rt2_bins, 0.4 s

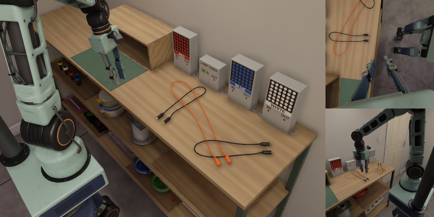R 349 176 232, 3 -16 -99, -92 -39 3, 30. Base. Camera -42 -630 876, 42 59 -69, 76 -64 -8

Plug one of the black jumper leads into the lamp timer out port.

0 143 117 109 119 126 71 199 128 128 128
